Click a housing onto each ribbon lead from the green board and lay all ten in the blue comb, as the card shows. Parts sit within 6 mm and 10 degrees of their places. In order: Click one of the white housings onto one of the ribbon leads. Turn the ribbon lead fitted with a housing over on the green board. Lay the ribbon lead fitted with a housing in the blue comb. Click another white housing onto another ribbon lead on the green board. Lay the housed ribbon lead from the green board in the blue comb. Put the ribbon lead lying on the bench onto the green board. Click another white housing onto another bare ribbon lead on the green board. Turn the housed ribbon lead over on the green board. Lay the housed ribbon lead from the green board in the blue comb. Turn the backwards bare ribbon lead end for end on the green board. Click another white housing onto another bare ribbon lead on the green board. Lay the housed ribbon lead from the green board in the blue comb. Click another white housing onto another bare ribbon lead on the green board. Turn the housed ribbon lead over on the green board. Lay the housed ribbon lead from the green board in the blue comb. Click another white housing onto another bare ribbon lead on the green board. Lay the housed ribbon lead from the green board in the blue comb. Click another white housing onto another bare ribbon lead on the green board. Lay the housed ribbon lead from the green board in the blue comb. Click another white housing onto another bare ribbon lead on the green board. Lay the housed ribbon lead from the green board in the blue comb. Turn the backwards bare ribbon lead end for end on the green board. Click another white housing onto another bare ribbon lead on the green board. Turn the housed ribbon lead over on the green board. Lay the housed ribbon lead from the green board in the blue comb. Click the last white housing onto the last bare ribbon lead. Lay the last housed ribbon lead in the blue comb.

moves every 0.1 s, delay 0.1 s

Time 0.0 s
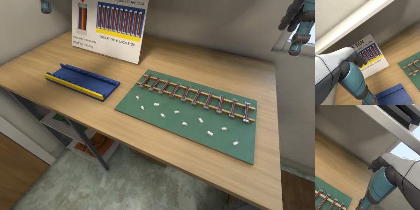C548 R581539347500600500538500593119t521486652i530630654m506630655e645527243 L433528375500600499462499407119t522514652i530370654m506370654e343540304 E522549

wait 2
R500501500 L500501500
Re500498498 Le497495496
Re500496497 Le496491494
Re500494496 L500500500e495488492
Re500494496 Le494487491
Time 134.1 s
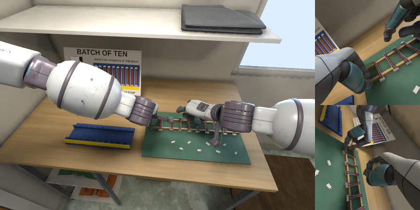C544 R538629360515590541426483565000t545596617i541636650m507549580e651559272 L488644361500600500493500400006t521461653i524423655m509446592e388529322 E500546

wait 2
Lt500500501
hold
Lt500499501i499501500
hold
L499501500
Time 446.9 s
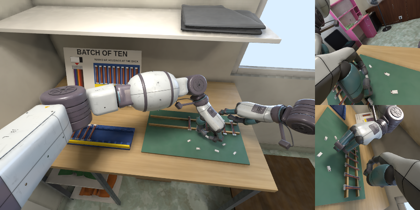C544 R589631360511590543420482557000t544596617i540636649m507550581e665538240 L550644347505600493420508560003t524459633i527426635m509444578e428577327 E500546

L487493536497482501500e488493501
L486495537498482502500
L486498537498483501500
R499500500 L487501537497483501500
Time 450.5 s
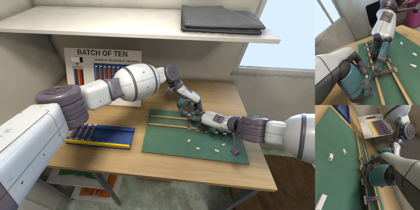C544 R556649365506589545421477556000t544596617i538643647m507550581e656557264 L537651381502597476400502500003t524459633i527426635m509444578e427577327 E500546

Ri507487505
Ri507486505
Ri506484506 L500501503
R500512500i506483506 L500502503
Ri506482506
Ri506481506 L500501502
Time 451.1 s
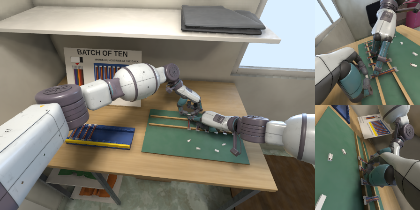C544 R556649365506589545421477557000t544596617i539641648m507550581e656557263 L537651382502597476400502500003t524459633i527426635m509444578e428577327 E500546

Ri506480506
Ri505479507
Ri505478507 L500501501
R500513500 L498500499500499500500
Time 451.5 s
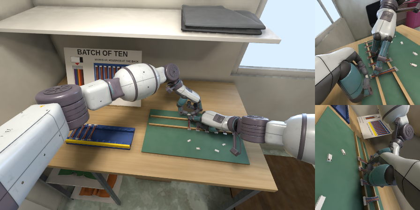C544 R556649365506589545421476557000t544596617i540640648m507550581e656557263 L537651382502597476400502500003t524459633i527426635m509444578e428577327 E500546

L498500498
R500514500i505478506 L498501499500499500500e494496501
R500514501e493496516 L500501500
R500514501i505478506e494494516 L500502501
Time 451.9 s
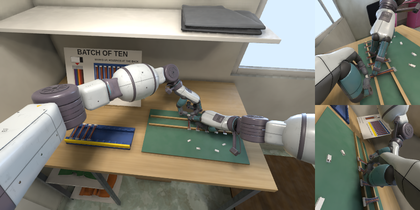C544 R556648365505589545421476557000t544596617i540638649m507550581e656557264 L536651381502597476400502499003t524459633i527426635m509444578e425576327 E500546

hold
Ri504478505
L500502502
hold
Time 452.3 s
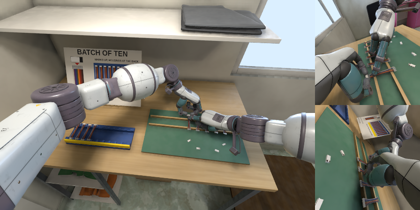C544 R555648366505589545421476556000t544596617i540636650m507550581e656557264 L536651381502597476400502499003t524459633i527426635m509444578e425576327 E500546

L501503501
hold
Ri504480505
L500500501
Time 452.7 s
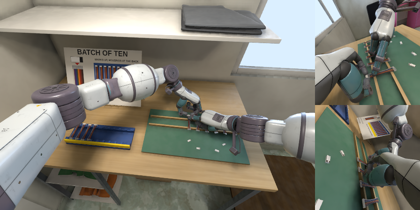C544 R555648366505589545421476556000t544596617i540636649m507550581e656557264 L536651380502597476400502499003t524459633i527426635m509444578e425576327 E500546

hold
L501501501
L502501501
L503501501
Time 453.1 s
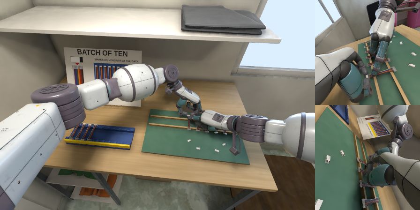C544 R555648366505589545421476556000t544596617i540636649m507550581e656557264 L536651380502597476400502499003t524459633i527427635m509444578e425576327 E500546

hold
L502502502
L502502502500501500500t501493497i501506498
Ri503480506 L501501501500504500500
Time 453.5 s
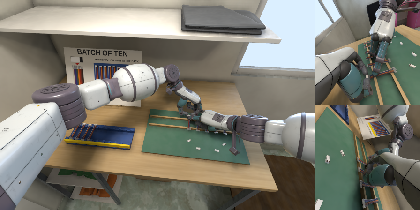C544 R556648366505589545421476556000t544596617i540636650m507550581e656557265 L537651380502597476400502500003t524459633i527427635m509444578e426576327 E500546

L501501500500507500500
L501501499499508500500
L500502500499506500500
Ri503481505
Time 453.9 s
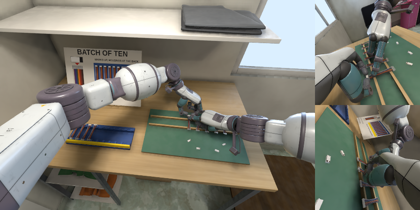C544 R555648366505589545421476556000t544596617i540636650m507550581e656556264 L537651380500597476400502509003t524459633i527427636m509444578e429577327 E500546

Lt501494497i501505498
L501502501500500501500t501496498i501503499
L501502501m500500501
Li500503498
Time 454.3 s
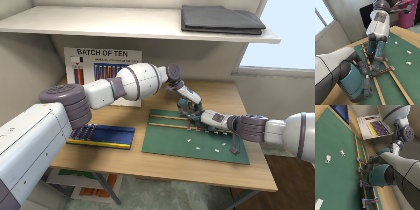C544 R556648366505589545421476556000t544596617i540636650m507550581e656556265 L537651380499597476400502509003t524459633i527427636m509444578e430577328 E500546

Lt500498499i500501499
Lt499500500i500499500m500500499
Ri503481504 Lt500501500m500500499
hold
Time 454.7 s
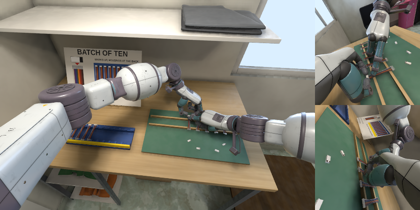C544 R555648366505589545421476556000t544596617i540636650m507550581e656556265 L537651380499597476400502509004t524459633i527426636m509444578e430577328 E500546

Lt500502500i499498500
Lt500504500i499495500m500501505
Li499495500m500502509
Lt500502500m500501510
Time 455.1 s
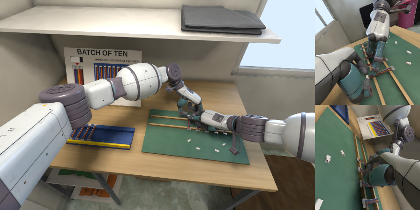C544 R555648366505589545421476556000t544596617i540636649m507550581e656556265 L537651380499597476400502509009t524463633i526422636m509445583e430577328 E500546

Lm500500508
Lm500500506
Ri503481505 Li500500499
hold
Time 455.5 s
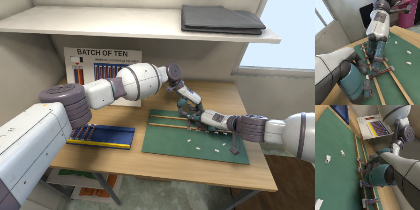C544 R555648366505589545421476556000t544596617i540636649m507550581e656556265 L537651380499597476400502509010t524463633i526421636m509446592e430577328 E500546

L500502504501497499500
L500502507504491498500
Ri503481506 L500503509506486498500
L500503509507484497500e474497496
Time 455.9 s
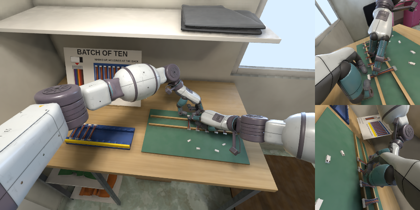C544 R555648366505589545421476556000t544596617i540636649m507550581e656556264 L537651382503598481400503499010t524463633i526421635m509446592e425577327 E500546

L501502508506487497500
hold
hold
hold
